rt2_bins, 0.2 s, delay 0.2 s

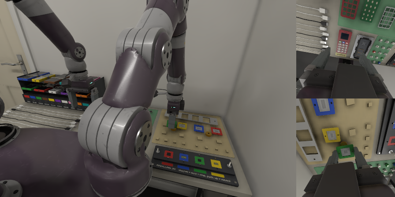R 431 -278 50, 1 0 -100, -100 -2 -1, 51. L 332 93 143, 0 0 -100, 0 -100 0, 94. Base. Camera -127 -286 438, 88 19 -44, 22 -98 1

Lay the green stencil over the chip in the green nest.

0 94 104 129 130 128 126 127 128 128 128 128 128 128 0 128 128 128
